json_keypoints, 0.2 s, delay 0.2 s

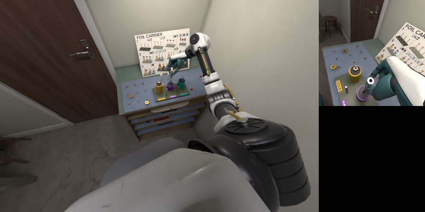R 518 -341 185, -19 33 -92, 87 50 0, 5, tips 15 33 124, 16 60 125, 7 45 62, -10 42 56, -22 42 51. Base. Camera 59 -34 672, 47 -22 -86, -42 -91 0
{"arm": {"points": [541.2, -380.1, 295.7, 507.3, -346.9, 184.8, 529.0, -334.5, 184.7], "thumb": [15.4, 32.5, 124.1], "index": [15.6, 60.0, 125.3], "middle": [6.8, 45.0, 62.4], "ring": [-9.9, 42.2, 56.1], "little": [-22.0, 42.0, 51.1]}, "base": [0.0, 0.0, 0.000]}

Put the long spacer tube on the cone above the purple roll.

{"arm": {"points": [538.4, -378.8, 291.7, 507.4, -344.6, 180.4, 524.8, -334.7, 180.5], "thumb": [16.9, 43.4, 121.0], "index": [17.5, 49.2, 122.0], "middle": [6.8, 45.2, 63.2], "ring": [-10.0, 42.0, 56.2], "little": [-21.6, 42.1, 51.2]}}
